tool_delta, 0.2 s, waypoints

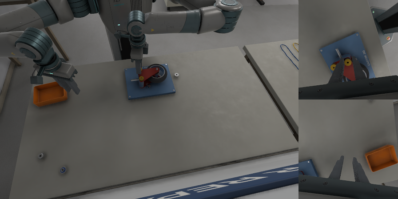R -324 581 351, 0 100 1, -97 0 24, 32. L -38 628 512, 0 100 -1, 8 1 100, 28. Base. Camera 1508, 2 88 47, 100 -2 0

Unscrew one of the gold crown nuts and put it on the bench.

R498498499500500500500 L477494500500500500499
